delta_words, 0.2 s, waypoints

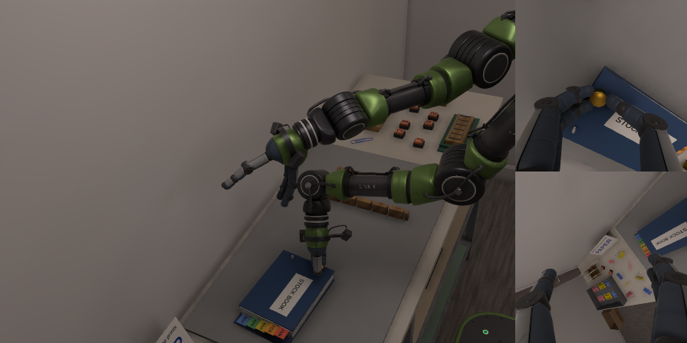R -81 813 940, -61 78 -15, 71 62 33, 126, tips 0 -75 145, 12 74 147, -12 74 146. L 40 1181 1048, 0 100 4, -10 4 -99, 15, tips 0 15 143, 12 -18 146, -12 -17 145. Base. Camera 1243, -6 63 78, 100 10 0

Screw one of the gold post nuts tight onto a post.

R near 1 tipright 1t500500500i500500500m500500500 L up 1 near 1 cw 4 close 15t500484493i500515495m500514495 B500501500
